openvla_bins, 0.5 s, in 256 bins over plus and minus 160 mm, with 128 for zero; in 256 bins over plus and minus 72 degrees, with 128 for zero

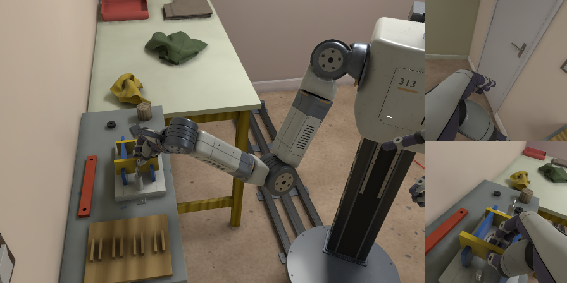R -204 54 1060, -46 72 52, -27 -67 69, 4, tips 17 40 123, 23 60 124, 5 58 122, -10 40 66, -21 39 60. L 328 44 656, -83 45 33, -3 -62 78, 96, tips 15 12 123, 21 -106 124, 4 -106 125, -13 -107 122, -28 -104 102. Base. Camera 811, 1 -77 -64

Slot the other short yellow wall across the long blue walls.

128 131 129 128 128 128 0 128 128 128 128 128 128 128 128 128 128 128 128 128 128 128 128 128 128 128 128 128 255 128 128 128 128 128 128 128 128 128 128 128 128 128 128 128 128 128 128
